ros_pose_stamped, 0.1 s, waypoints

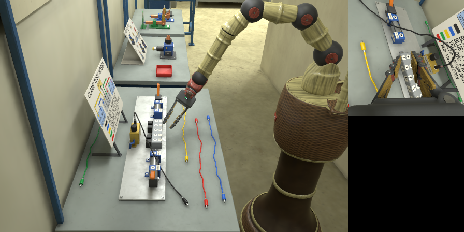R 752 209 992, 45 59 -67, 87 -12 48, 29. Base. Camera 520 1502 1880, 13 -83 -54, -98 -18 3
pose: {position: {x: 0.7522, y: 0.2094, z: 0.9924}, orientation: {x: -0.630, y: -0.661, z: -0.405, w: 0.044}}
gripper: {position: 0.0295}
base: {forward: 0.0000, left: 0.0000, turn_left: 0.000}

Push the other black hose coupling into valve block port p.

pose: {position: {x: 0.7022, y: 0.2614, z: 0.9924}, orientation: {x: -0.393, y: -0.846, z: -0.359, w: 0.033}}
